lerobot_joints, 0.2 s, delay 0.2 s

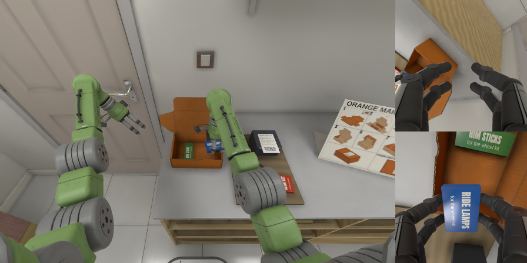R joints -14 11 74 20 49 -133 52, 575 -77 964, -1 -1 -100, 98 19 -1, 51, tips 19 -33 147, 18 34 147, -18 33 146, -18 -34 146. L joints 20 43 37 21 86 -143 -90, 641 274 1011, 0 -50 -86, 71 61 -36, 30, tips 19 23 146, 18 -23 147, -18 -24 147, -18 23 147. Torso joints 731. Base. Head 0 48. Camera 114 1 1576, 67 0 -75, 0 -100 0
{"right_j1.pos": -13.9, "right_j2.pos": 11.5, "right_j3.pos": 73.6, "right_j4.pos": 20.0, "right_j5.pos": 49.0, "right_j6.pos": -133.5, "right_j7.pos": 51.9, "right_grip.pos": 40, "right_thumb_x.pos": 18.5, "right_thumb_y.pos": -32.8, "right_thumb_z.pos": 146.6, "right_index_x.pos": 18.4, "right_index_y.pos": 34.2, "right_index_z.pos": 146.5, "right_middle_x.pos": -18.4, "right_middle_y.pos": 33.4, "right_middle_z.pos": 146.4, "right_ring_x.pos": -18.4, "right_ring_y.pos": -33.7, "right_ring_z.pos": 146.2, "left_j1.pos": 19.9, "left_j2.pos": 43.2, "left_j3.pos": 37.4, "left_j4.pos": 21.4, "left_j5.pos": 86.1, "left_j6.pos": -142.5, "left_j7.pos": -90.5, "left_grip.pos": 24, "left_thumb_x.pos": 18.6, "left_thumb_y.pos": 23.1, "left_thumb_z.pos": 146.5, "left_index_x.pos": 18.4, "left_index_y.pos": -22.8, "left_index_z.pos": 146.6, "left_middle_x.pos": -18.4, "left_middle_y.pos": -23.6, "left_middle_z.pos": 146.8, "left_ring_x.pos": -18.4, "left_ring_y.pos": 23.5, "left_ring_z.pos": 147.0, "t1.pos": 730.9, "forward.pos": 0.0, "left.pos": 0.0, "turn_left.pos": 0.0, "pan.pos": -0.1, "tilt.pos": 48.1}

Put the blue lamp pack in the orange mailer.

{"right_j1.pos": -17.6, "right_j2.pos": 22.9, "right_j3.pos": 64.4, "right_j4.pos": 15.2, "right_j5.pos": 45.8, "right_j6.pos": -128.4, "right_j7.pos": 63.2, "right_grip.pos": 29, "right_thumb_x.pos": 18.5, "right_thumb_y.pos": -23.1, "right_thumb_z.pos": 144.9, "right_index_x.pos": 18.4, "right_index_y.pos": 20.3, "right_index_z.pos": 143.7, "right_middle_x.pos": -18.4, "right_middle_y.pos": 19.5, "right_middle_z.pos": 143.7, "right_ring_x.pos": -18.4, "right_ring_y.pos": -21.0, "right_ring_z.pos": 143.7, "left_j1.pos": 19.9, "left_j2.pos": 43.1, "left_j3.pos": 38.3, "left_j4.pos": 20.9, "left_j5.pos": 86.6, "left_j6.pos": -143.1, "left_j7.pos": -89.9, "left_grip.pos": 24, "left_thumb_x.pos": 18.5, "left_thumb_y.pos": 22.6, "left_thumb_z.pos": 146.6, "left_index_x.pos": 18.4, "left_index_y.pos": -22.9, "left_index_z.pos": 146.6, "left_middle_x.pos": -18.4, "left_middle_y.pos": -23.7, "left_middle_z.pos": 146.7, "left_ring_x.pos": -18.4, "left_ring_y.pos": 23.4, "left_ring_z.pos": 147.0, "t1.pos": 727.2, "forward.pos": -0.1, "left.pos": 0.0, "turn_left.pos": 0.0, "pan.pos": -0.1, "tilt.pos": 48.1}
